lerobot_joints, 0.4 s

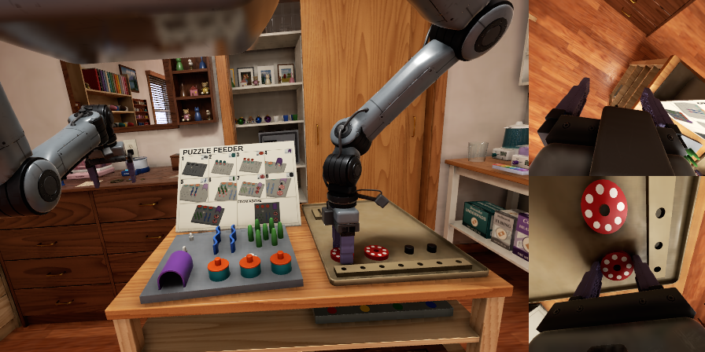R joints 58 62 -115 112 -42 -31 44, 257 -318 20, 0 0 -100, -100 9 0, 56. L joints 12 5 4 101 5 -97 8, 543 326 193, 28 8 -96, 30 -95 1, 94. Torso joints 638. Base. Camera -300 -103 361, 97 -6 -23, -8 -99 -8
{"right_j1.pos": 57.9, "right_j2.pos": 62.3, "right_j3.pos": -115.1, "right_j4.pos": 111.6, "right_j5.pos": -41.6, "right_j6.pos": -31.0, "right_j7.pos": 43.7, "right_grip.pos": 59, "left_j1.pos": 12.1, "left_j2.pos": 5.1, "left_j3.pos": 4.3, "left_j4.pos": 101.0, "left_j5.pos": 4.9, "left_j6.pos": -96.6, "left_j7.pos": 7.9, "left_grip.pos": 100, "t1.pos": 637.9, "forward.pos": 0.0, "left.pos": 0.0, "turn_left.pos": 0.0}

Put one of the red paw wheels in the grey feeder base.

{"right_j1.pos": 59.0, "right_j2.pos": 63.5, "right_j3.pos": -114.5, "right_j4.pos": 113.8, "right_j5.pos": -43.8, "right_j6.pos": -31.3, "right_j7.pos": 44.9, "right_grip.pos": 48, "left_j1.pos": 12.1, "left_j2.pos": 5.0, "left_j3.pos": 4.3, "left_j4.pos": 101.0, "left_j5.pos": 5.0, "left_j6.pos": -96.6, "left_j7.pos": 7.9, "left_grip.pos": 100, "t1.pos": 638.0, "forward.pos": 0.1, "left.pos": 0.0, "turn_left.pos": 0.0}
